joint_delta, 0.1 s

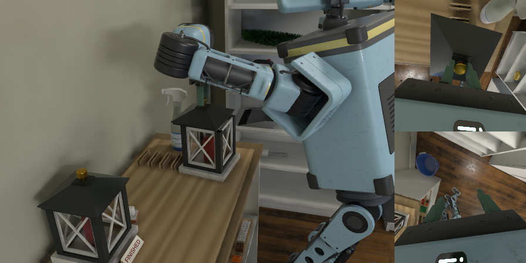R joints 47 117 -22 117 115 -87 44, 301 -503 338, 0 0 -100, -50 -87 0, 77. L joints 138 44 -112 115 108 -82 82, 426 201 278, 0 1 -100, 30 -95 -1, 27. Torso joints 468. Base. Camera -410 1116 783, 62 -65 -45, -74 -67 -5

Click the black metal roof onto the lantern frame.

R501501500500501500500500 L495485504513497508528474
